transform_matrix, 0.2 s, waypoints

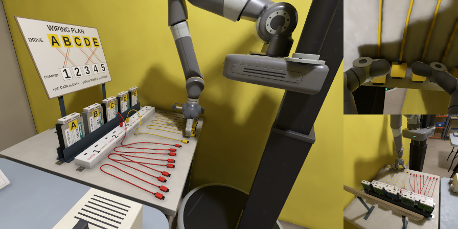R 334 7 7, 2 -5 -100, 43 -90 6, 30, tips 0 -28 158, 30 125 157, 0 26 160, -30 125 157. Base. Camera -53 755 454, 52 -76 -39, -80 -59 8
matrix: 0.901 0.432 0.023 0.334 0.433 -0.900 -0.054 0.007 -0.003 0.059 -0.998 0.007; gripper: 0.030; thumb: 0.000 -0.028 0.158; index: 0.030 0.125 0.157; middle: 0.000 0.026 0.160; ring: -0.030 0.125 0.157
base: 0.000 0.000 0.000

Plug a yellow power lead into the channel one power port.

matrix: 0.919 0.393 0.020 0.333 0.393 -0.918 -0.055 0.007 -0.003 0.059 -0.998 0.006; thumb: 0.000 -0.028 0.159
